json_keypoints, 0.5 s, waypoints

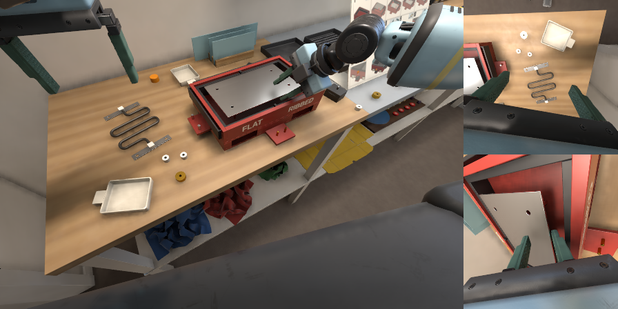R 610 -266 88, 46 40 -79, -79 -23 -57, 39. L 503 134 251, 0 1 -100, 0 100 1, 110. Base. Head -14 55. Camera 194 -17 423, 56 -13 -82, -23 -97 0
{"right": {"points": [555.6, -314.5, 183.7, 633.6, -259.3, 105.4, 586.9, -273.2, 71.5]}, "left": {"points": [503.0, 133.3, 370.7, 503.1, 199.2, 251.2, 503.4, 69.2, 250.3]}, "base": [0.0, 0.0, 0.000], "head": [-0.237, 0.961]}

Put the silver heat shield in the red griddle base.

{"right": {"points": [578.6, -280.8, 219.5, 645.2, -238.2, 122.6, 582.9, -257.8, 96.7]}, "left": {"points": [502.8, 133.4, 370.8, 502.8, 199.2, 251.3, 503.1, 69.2, 250.4]}, "base": [0.2, 0.0, 0.000]}
